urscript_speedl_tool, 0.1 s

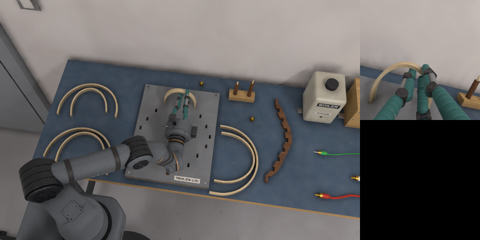R 16 1292 802, 16 -1 99, 52 -85 -9, 16. Base. Camera 1400, 0 88 47, 100 0 0

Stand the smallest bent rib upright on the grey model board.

speedl(in_tool([0.000, 0.000, 0.000, 0.00, 0.00, 0.00]), a=5)
rq_move(192)
set_base([0.000, 0.000, 0.00])
